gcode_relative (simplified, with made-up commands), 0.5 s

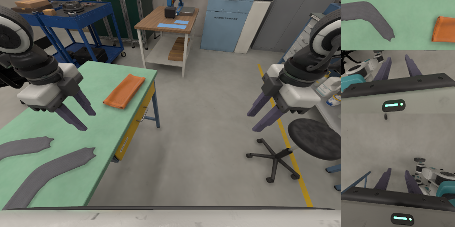R 384 -280 365, 1 0 -100, -100 9 0, 50. L 387 279 367, 0 0 -100, 100 -9 0, 50. Base. Head 0 52. Camera 146 0 703, 62 0 -78, 0 -100 0

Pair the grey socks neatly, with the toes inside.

T1 G91 G1 X0.0 Y0.4 Z0.0
T2 G91 G1 X0.0 Y0.4 Z0.0
M100 (base) 10.3 0.2 5.0
